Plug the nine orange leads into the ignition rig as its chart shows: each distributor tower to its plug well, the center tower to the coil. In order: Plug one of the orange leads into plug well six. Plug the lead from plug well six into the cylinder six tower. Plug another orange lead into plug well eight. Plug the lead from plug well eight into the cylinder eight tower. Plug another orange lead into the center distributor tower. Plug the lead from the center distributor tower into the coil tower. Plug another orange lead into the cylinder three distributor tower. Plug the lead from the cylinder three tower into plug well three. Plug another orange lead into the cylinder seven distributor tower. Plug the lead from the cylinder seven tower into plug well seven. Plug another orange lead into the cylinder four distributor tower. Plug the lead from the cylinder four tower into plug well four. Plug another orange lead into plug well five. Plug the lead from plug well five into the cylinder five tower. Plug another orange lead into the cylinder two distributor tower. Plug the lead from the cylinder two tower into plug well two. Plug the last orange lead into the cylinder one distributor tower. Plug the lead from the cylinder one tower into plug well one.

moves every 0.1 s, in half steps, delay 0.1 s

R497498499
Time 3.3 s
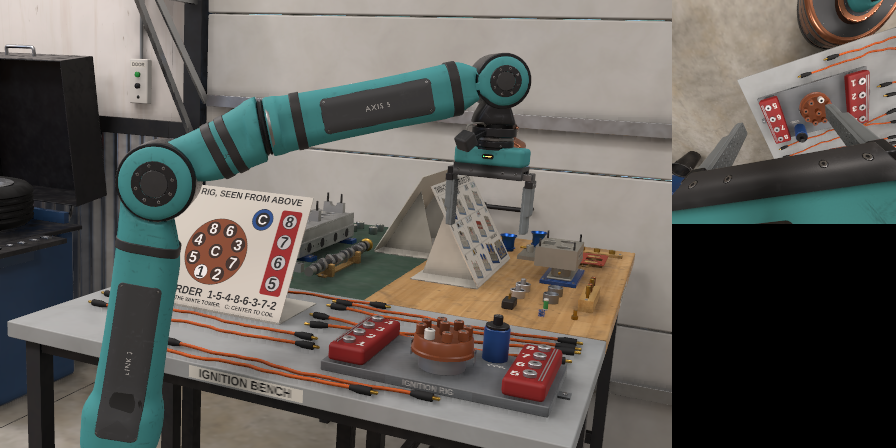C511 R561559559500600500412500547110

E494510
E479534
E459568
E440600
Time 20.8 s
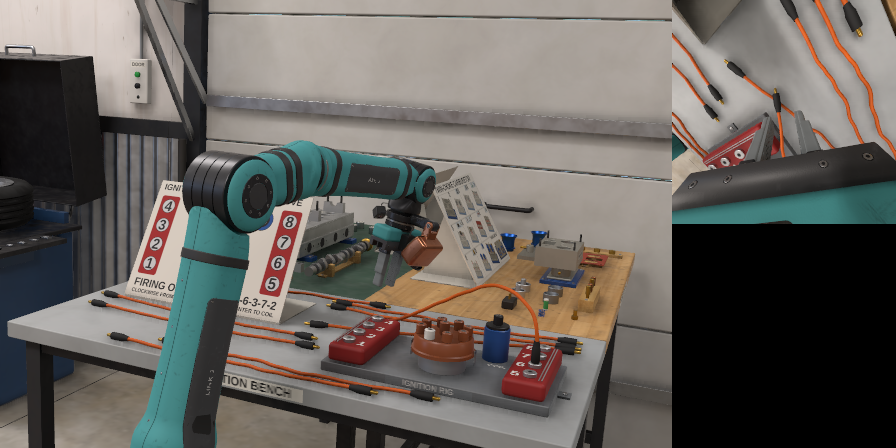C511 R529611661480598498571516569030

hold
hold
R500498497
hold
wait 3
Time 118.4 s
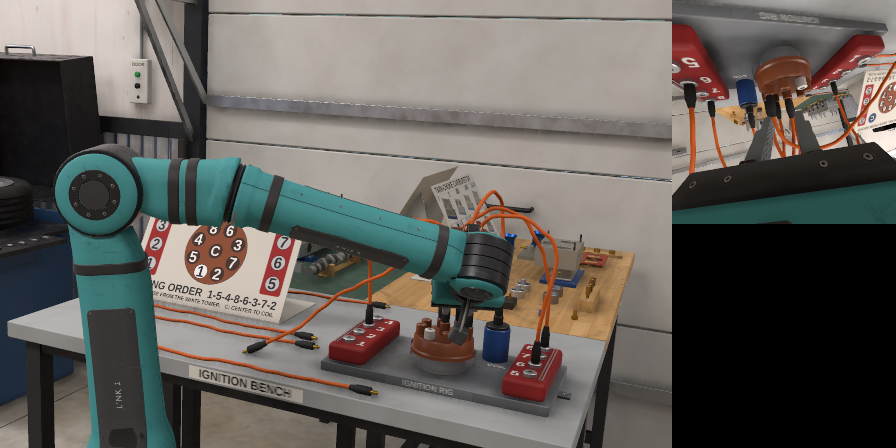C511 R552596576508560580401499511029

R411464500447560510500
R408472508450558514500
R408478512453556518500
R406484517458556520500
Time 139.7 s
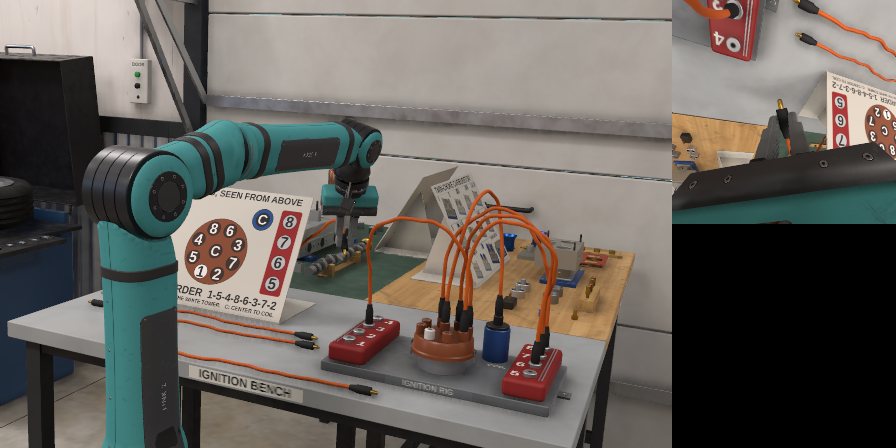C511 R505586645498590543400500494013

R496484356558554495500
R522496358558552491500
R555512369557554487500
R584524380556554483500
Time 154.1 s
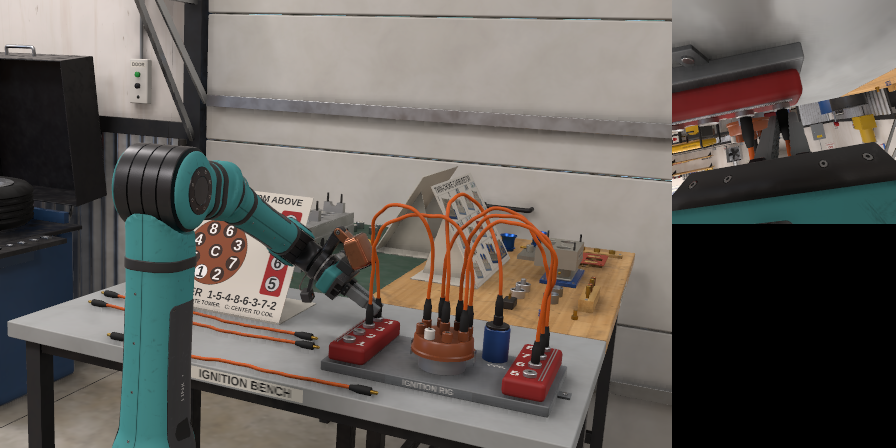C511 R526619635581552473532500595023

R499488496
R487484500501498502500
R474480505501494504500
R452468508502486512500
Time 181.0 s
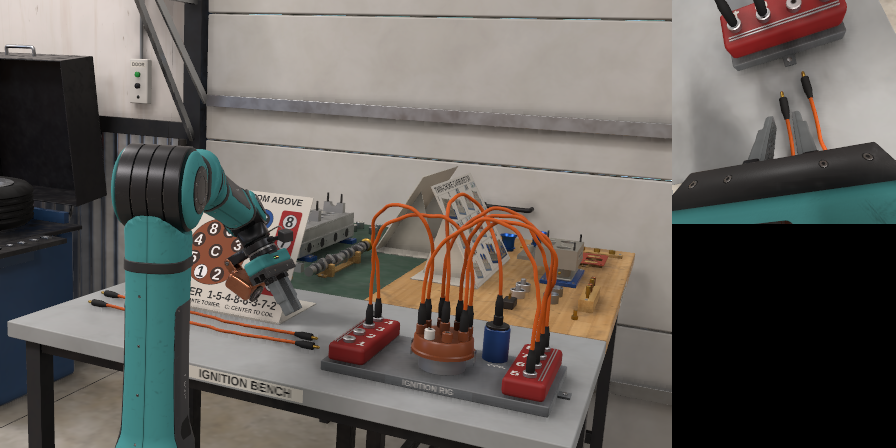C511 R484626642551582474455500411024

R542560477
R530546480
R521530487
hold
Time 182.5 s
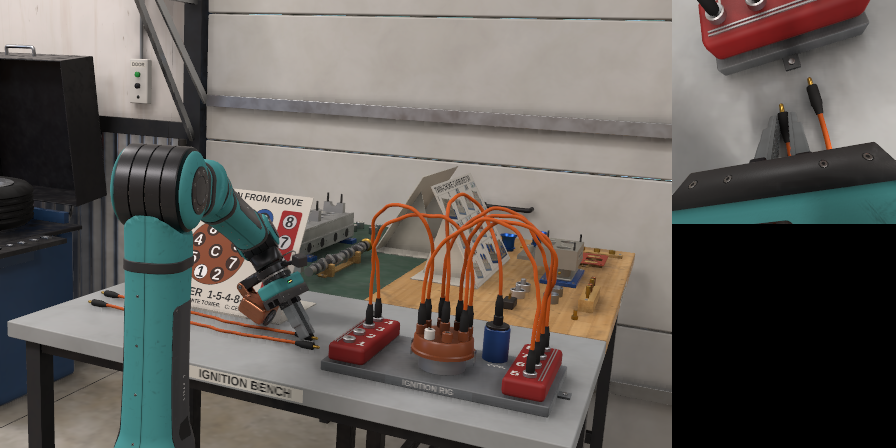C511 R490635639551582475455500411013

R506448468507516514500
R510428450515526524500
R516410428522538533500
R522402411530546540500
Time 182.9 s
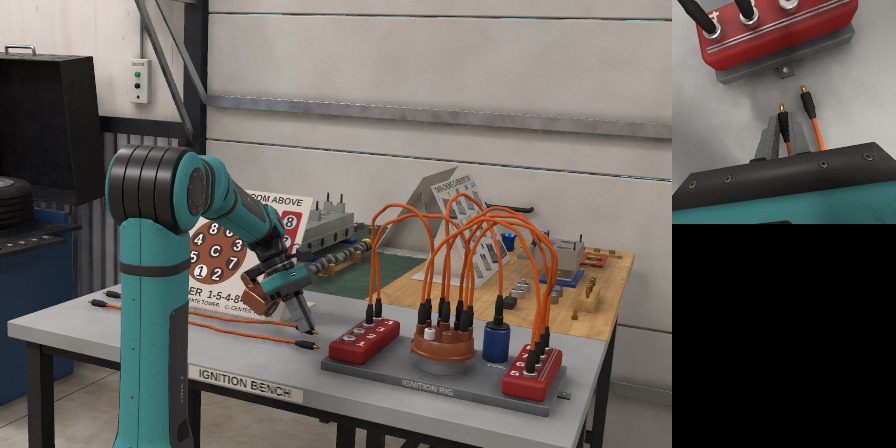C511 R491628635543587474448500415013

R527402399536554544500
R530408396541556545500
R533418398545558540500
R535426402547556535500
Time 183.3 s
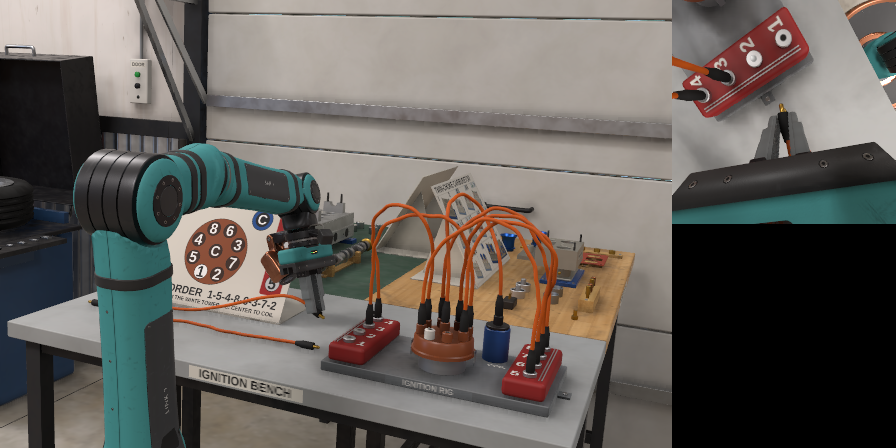C511 R495613620515598484426500432013

R539436407548554530500
R543442413547552527500
R549448420547550522500
R556454423547550518500
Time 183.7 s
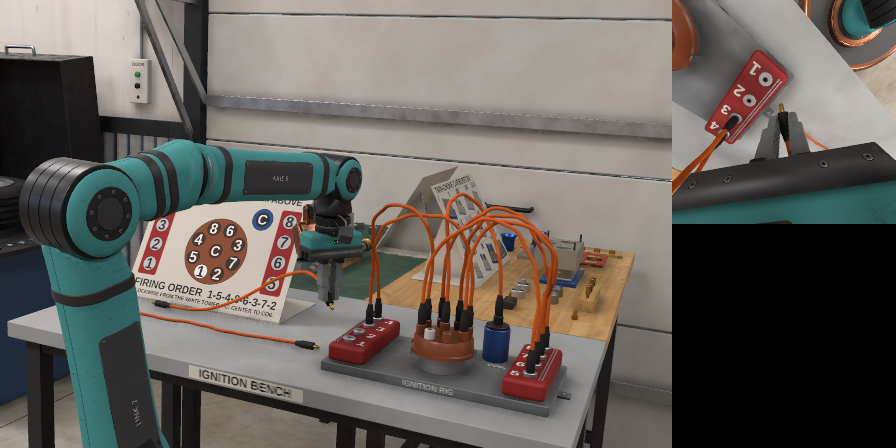C511 R501604606497600508410500456013

R563458427548550515500
R570462430549552512500
R580466434550552508500
R592470436551556503500
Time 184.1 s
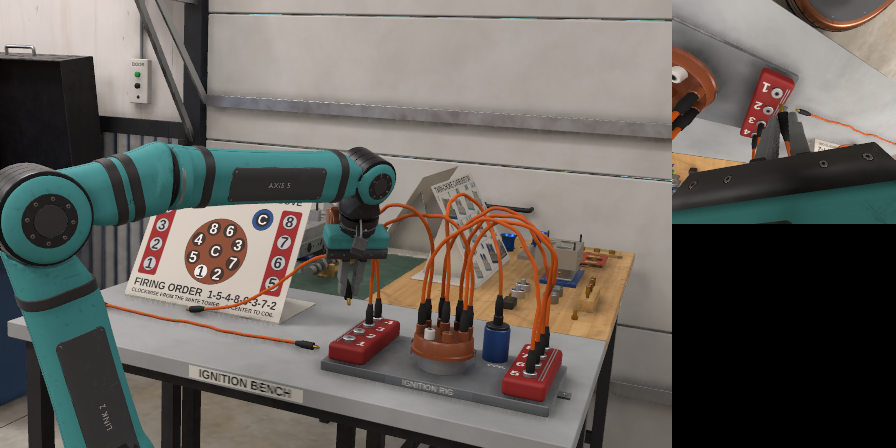C511 R511598595493594534402500482013

R610478439553560500500
R626488445557564494500
R640504456556564490500
R644520468555564485500
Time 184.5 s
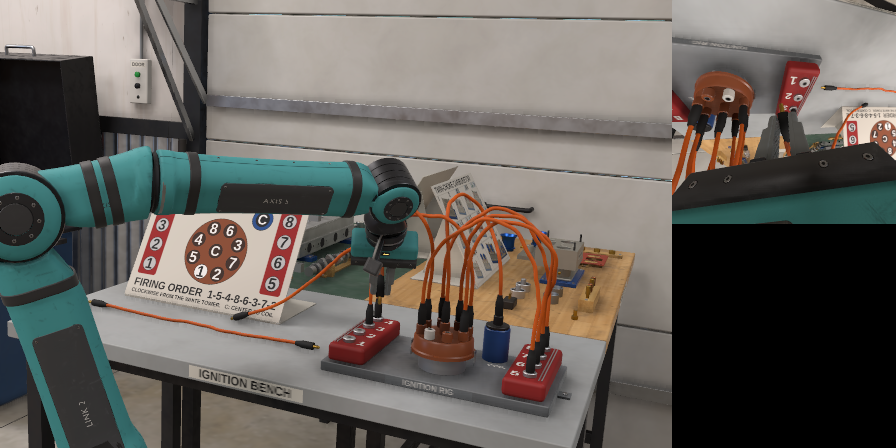C511 R527594587507580559401500513013

R637534481548558484500
R620544492539550484500
R589544499527536487500
R560536503516524491500
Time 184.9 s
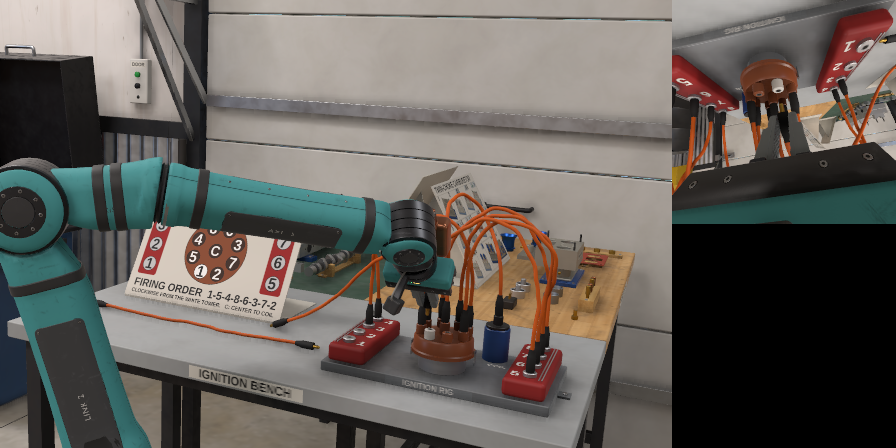C511 R548599584532562572409500541013

hold
R514512502504506498500
hold
hold
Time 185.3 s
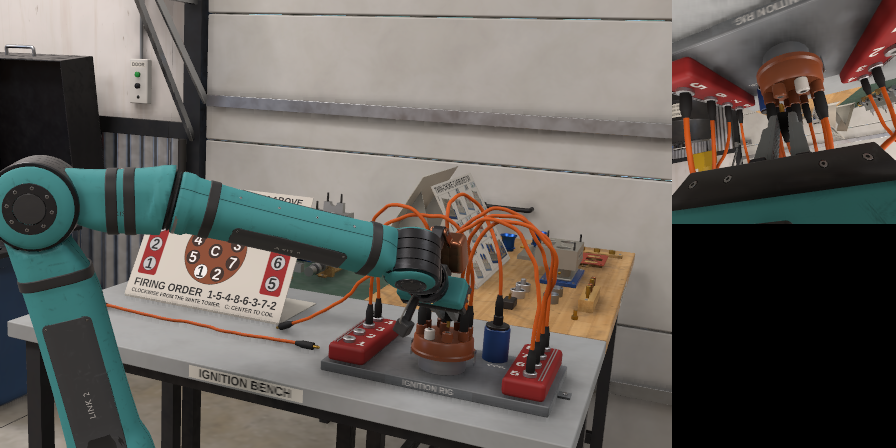C511 R553603584539558572412500548013

hold
hold
hold
hold
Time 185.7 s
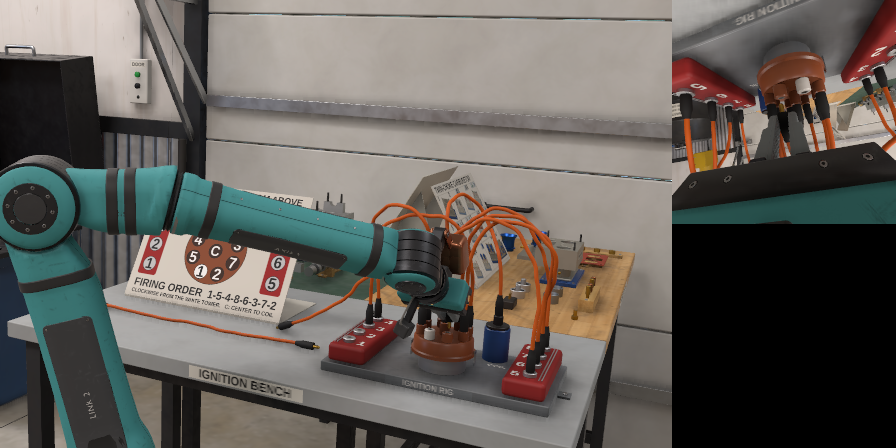C511 R553603584539557572412500548013

R496498500
hold
hold
hold
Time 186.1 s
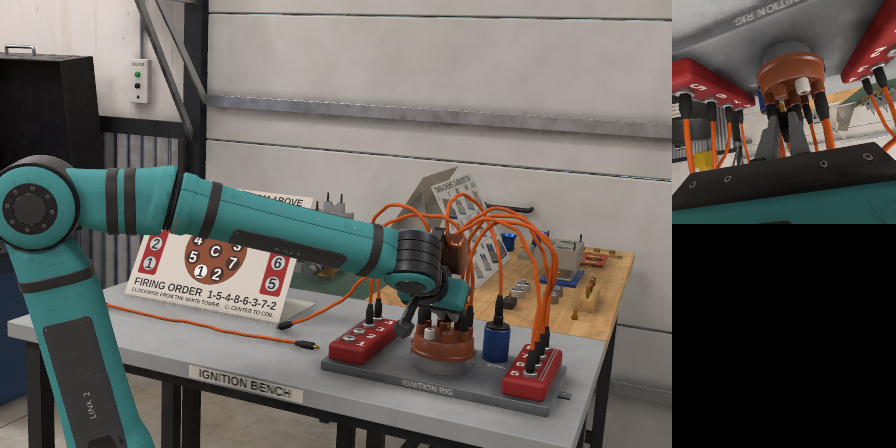C511 R553603584539557572412500548013

hold
hold
hold
hold
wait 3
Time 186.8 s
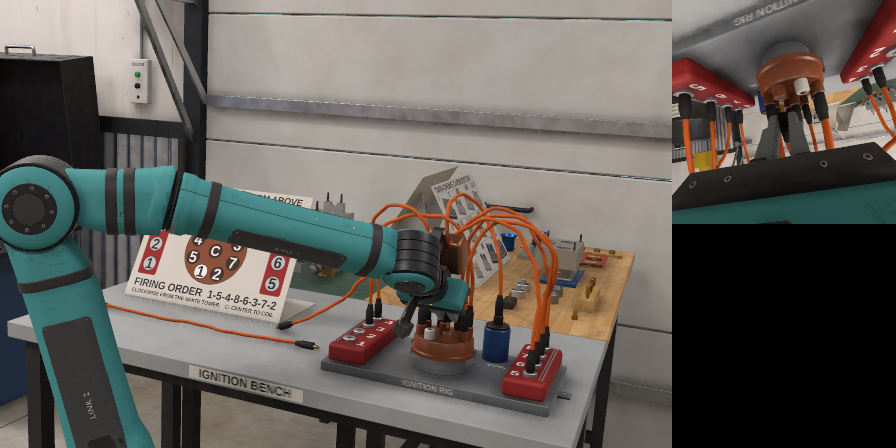C511 R553603585539557572412500548013

hold
R499502498
R499508498
R499516498
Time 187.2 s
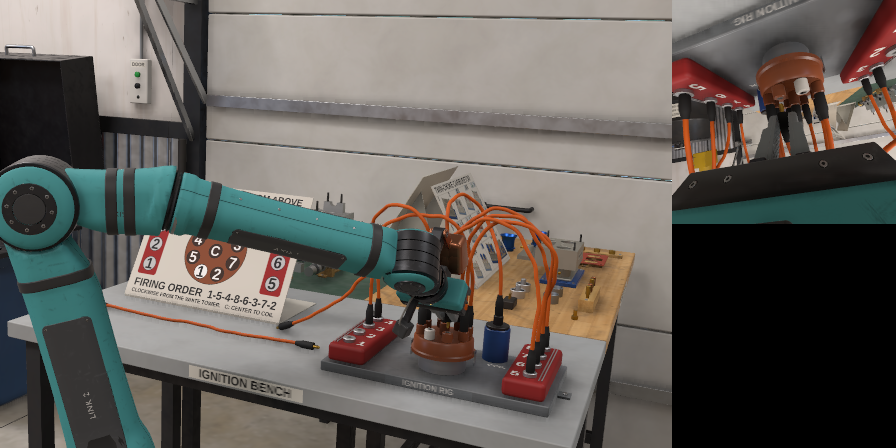C511 R553604585539557572412500548013

R497520499
R497524499
R497524499
R499524498
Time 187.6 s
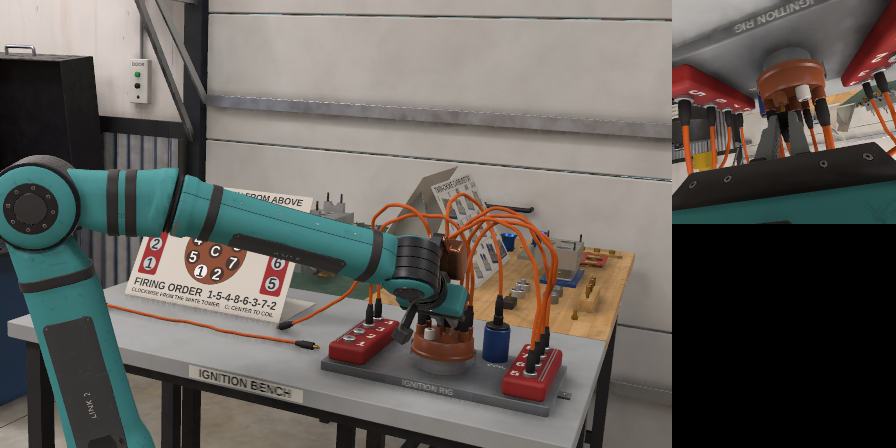C511 R553606585539557572412500548013

R499524498
R500522500
hold
hold
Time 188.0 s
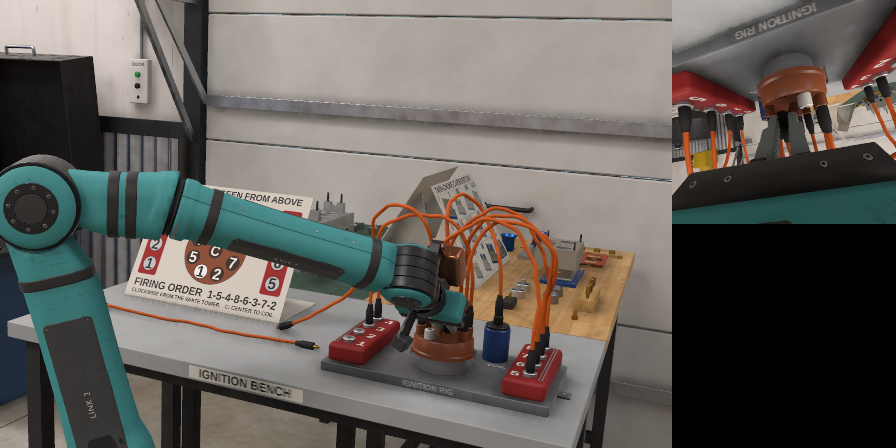C511 R553609584540556573412500548013

hold
R500506500498500501508
R500500500496500502510
R500498500
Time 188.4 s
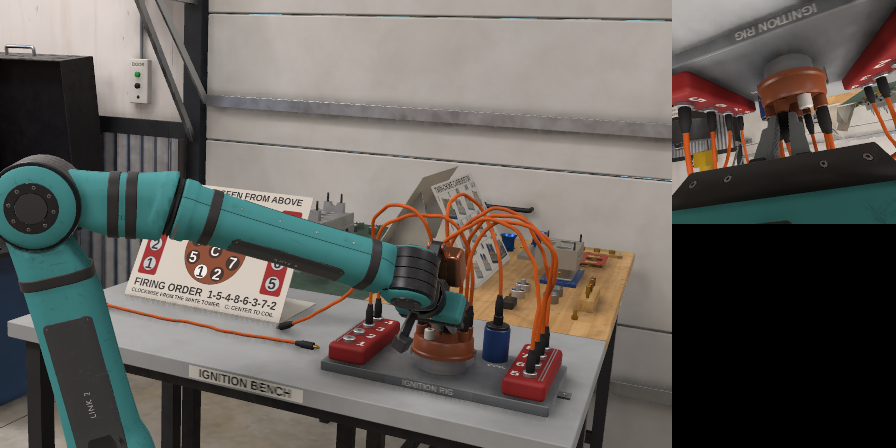C511 R553609585540556572412500548023

R496490497498500501500
R490484490
R480478481498502501500
R465464469493506504500
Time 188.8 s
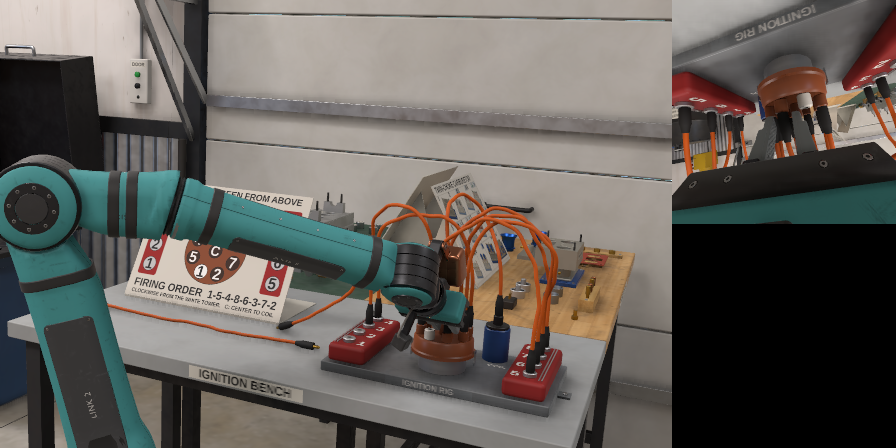C511 R552608584539557572412500548023

R448452464486512508500
R430442468478518514500
R414440476472524519506
R409444490469528521500
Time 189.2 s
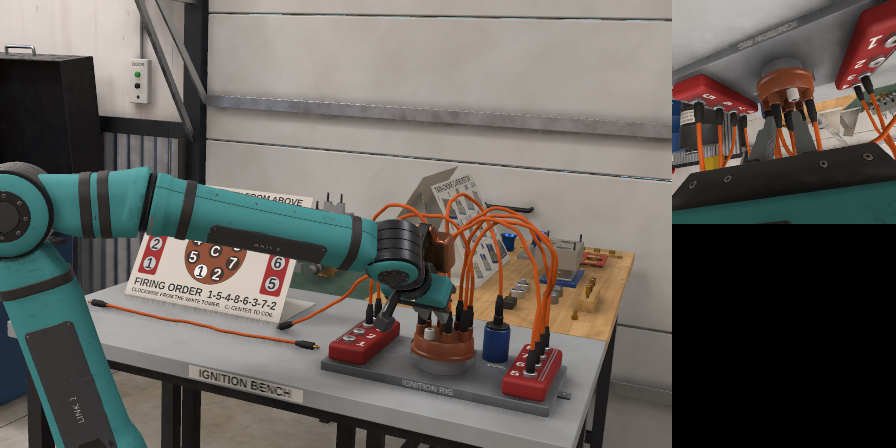C511 R543601579541566563416499554029

R408450502466532525500
R409456517467534526500
R412462527469538529500
R414470538472540529500
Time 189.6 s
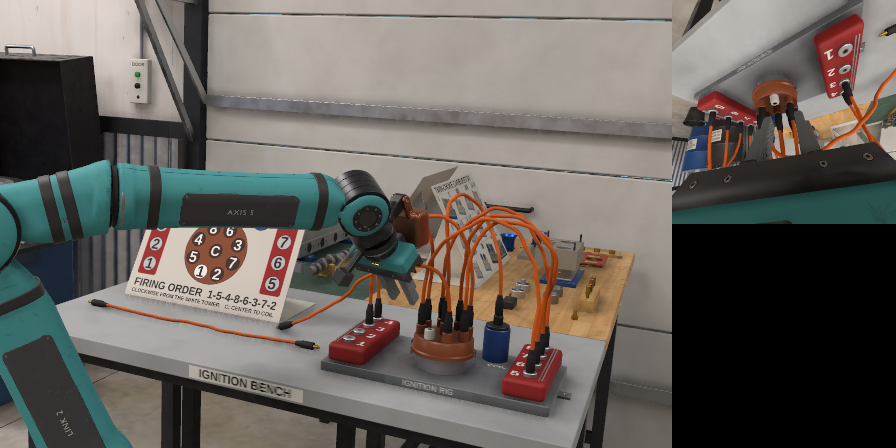C511 R529594581540581543427500568029

R416474545475542529500
R416478555478544526500
R416482560481546525500
R414486570484550528500
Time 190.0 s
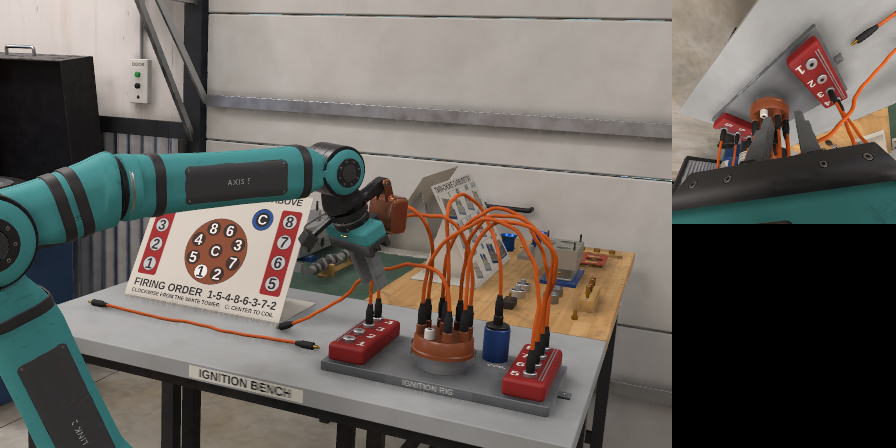C511 R516590589535590524444500583029

R411490578485554529500
R407494587489562531500
R407500594491566531500
R407508603495572530500
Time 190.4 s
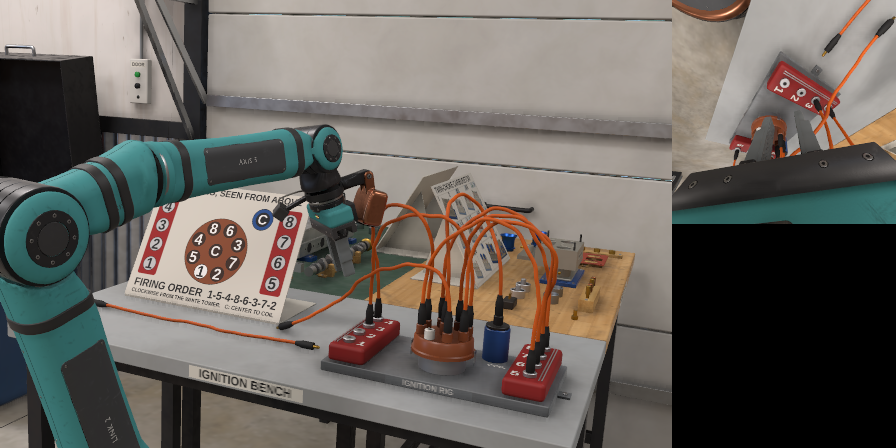C511 R503589601526596508472500596029

R413516610495574530500
R420528617498576530500
R428538624501576530500
R439552628506578530500
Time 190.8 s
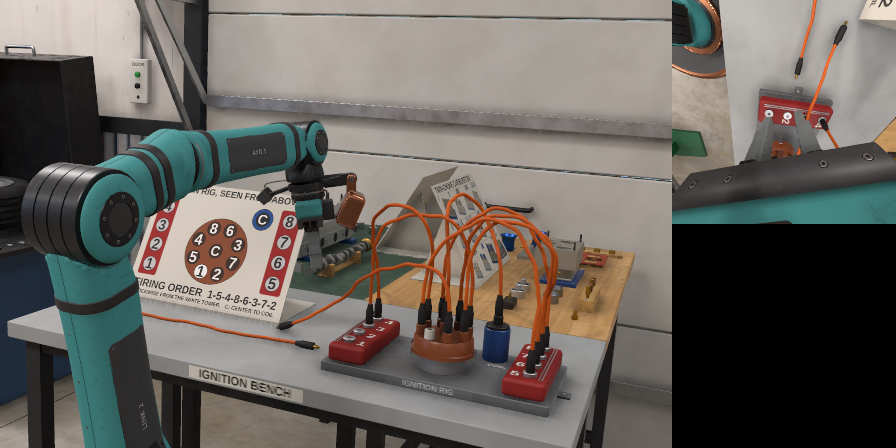C511 R491592618514599499511500599029

R448564630507576527500
R457574626509572525500
R465580614509564522500
R475576594510552518500
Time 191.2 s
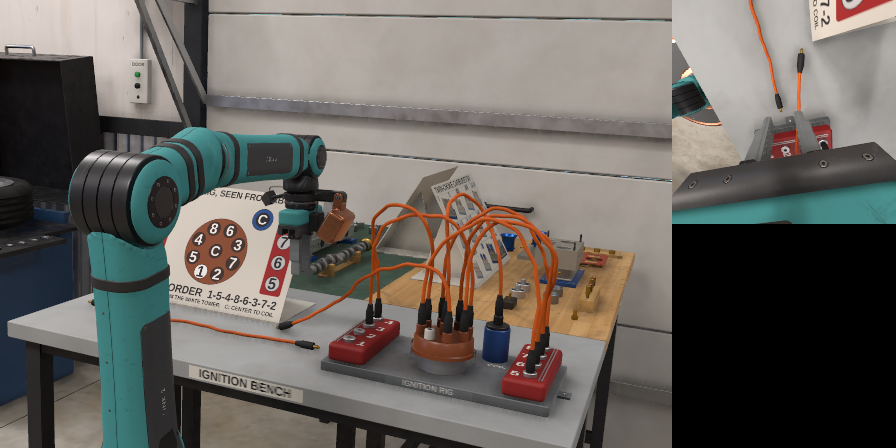C511 R483602638501600500547500588029

R483562566507536512500
R491544541505522508500
R495524521
hold
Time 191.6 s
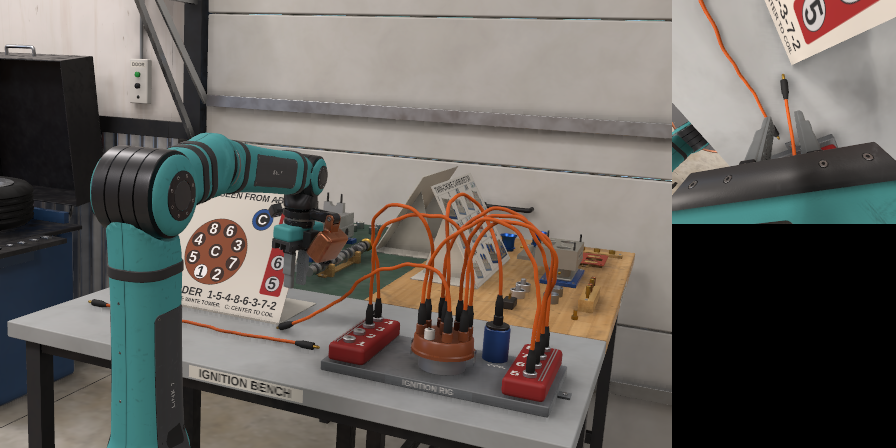C511 R481611646496600503561500579029

hold
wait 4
R500498497
hold
hold
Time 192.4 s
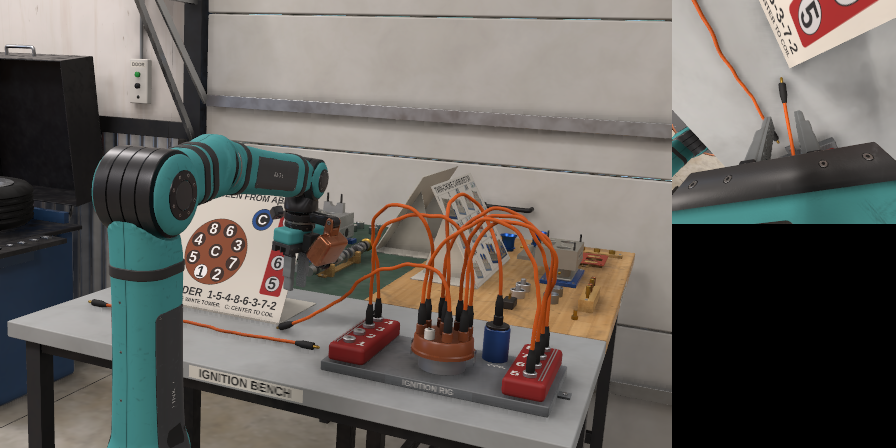C511 R481611647495600503561500579029

R496512501501502502494
R491530505502506503500
R484562512504510505500
R480586516507512505500
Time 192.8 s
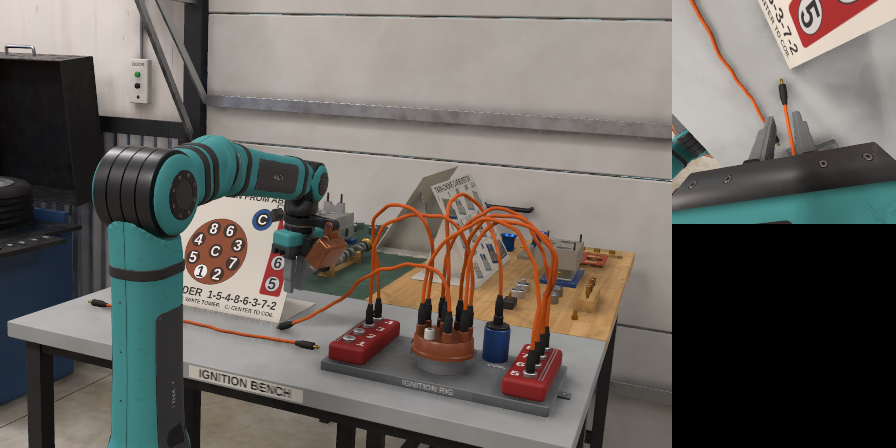C511 R481615648494600504563500578023

R478600518507512505500
R482598515507508505500
R485578510504506505500
R491554505
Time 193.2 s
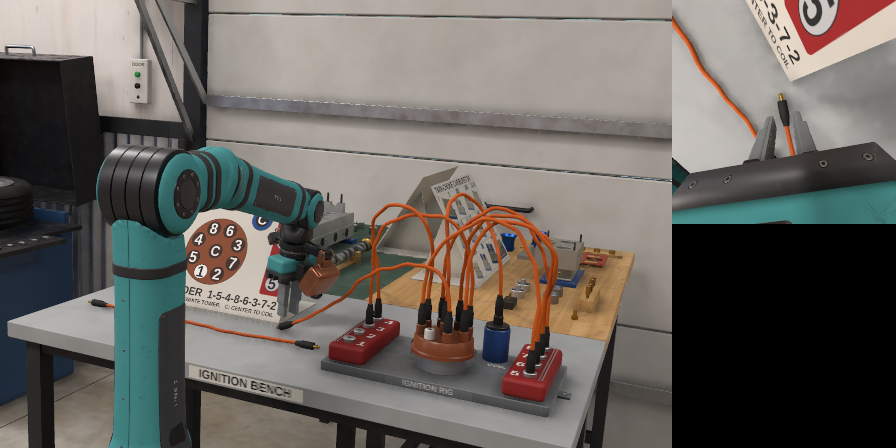C511 R478630650492599507567500574023

R496530501
R497514500
hold
hold
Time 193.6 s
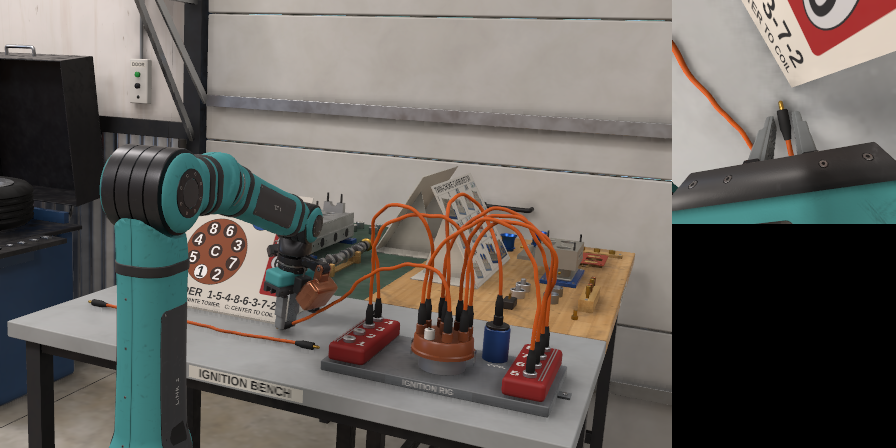C511 R477634651491599508567500574023

R500498500500500500476
hold
hold
R500498497
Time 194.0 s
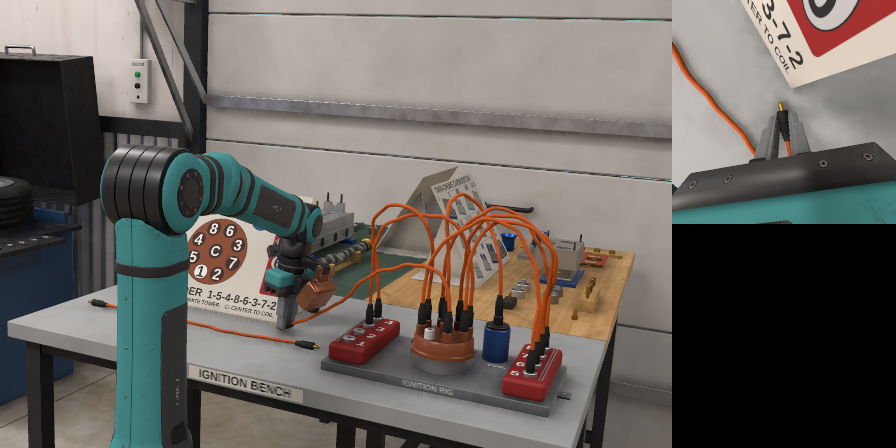C511 R477634651491599508567500574014

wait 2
R502486496499498499500
R505472490496496496500
R512446481492490488500
R520426466485484481500
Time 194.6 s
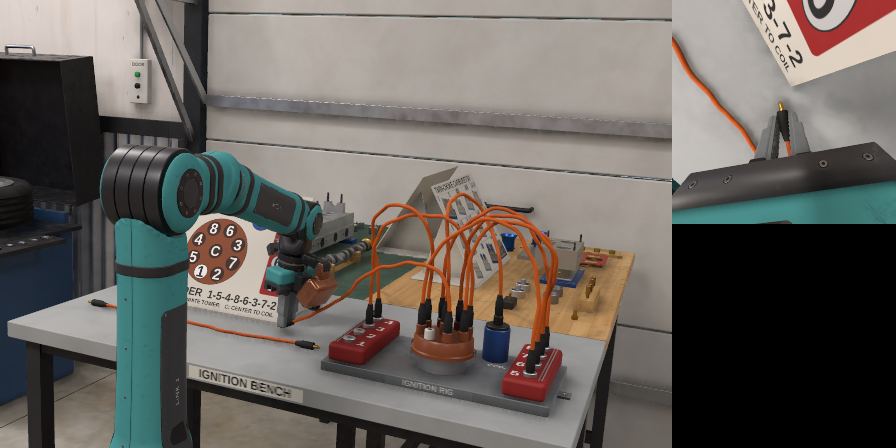C511 R478631650493600506566500575014

R531410451478476469500
R543404436471468459500
R555408424466462450500
R561416417466458443500
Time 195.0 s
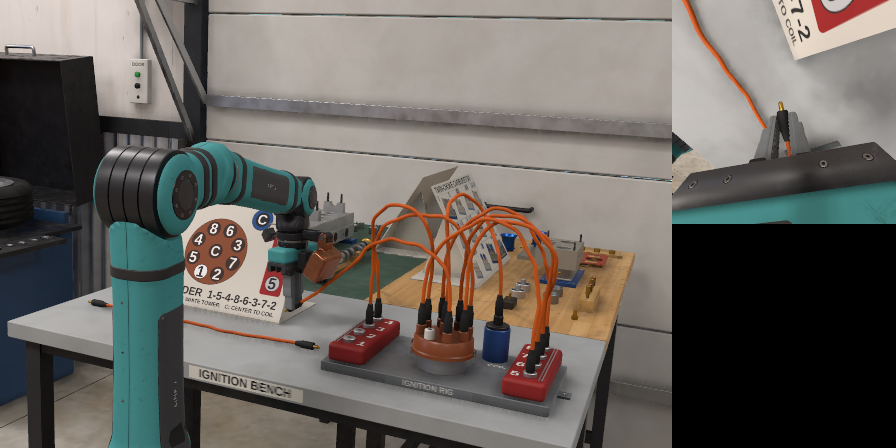C511 R483618642511599494554499584014

R568430413467456438500
R572440413471454436500
R576452414474454433500
R581466414479454433500
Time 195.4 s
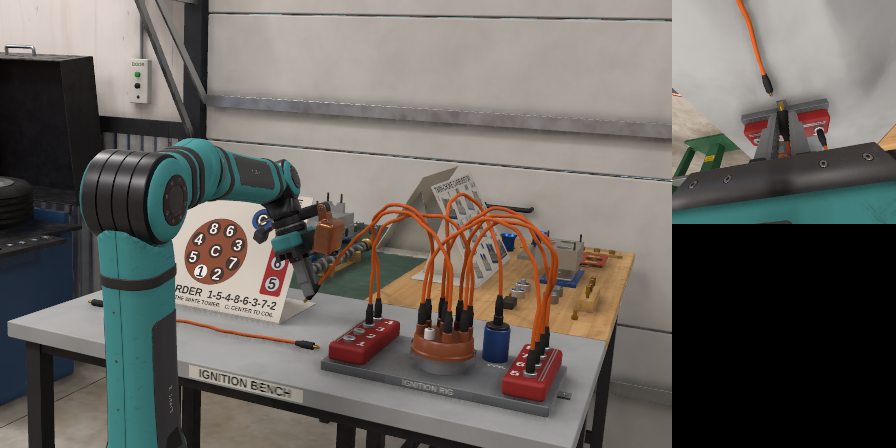C511 R494608629544589485533500594014

R584482420485454431500
R588498423487454433500
R584518435493458440500
R575530448494466448500
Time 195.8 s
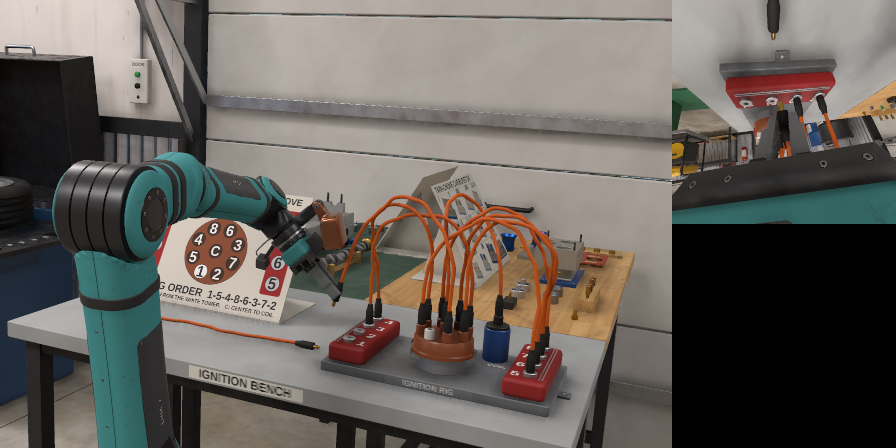C511 R507607617574567493510500600014

R559536464498474462500
R541532476499482474500
R524522485
hold
